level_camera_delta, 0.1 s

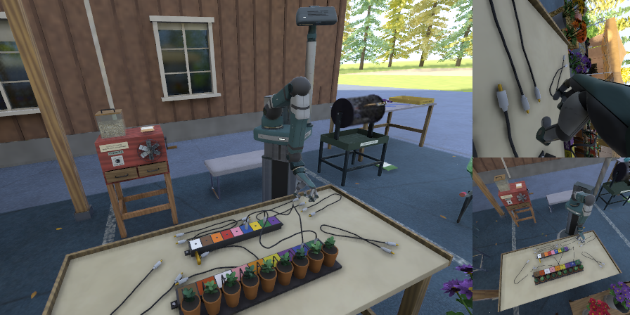R 312 646 1006, -34 86 -39, 77 2 -64, 27, tips 16 18 106, 16 76 107, 6 44 74. Base. Camera 712, -2 37 93, 100 5 0

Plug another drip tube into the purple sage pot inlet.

R506518504500498500501t500500500i500500500m500500500 B500500500
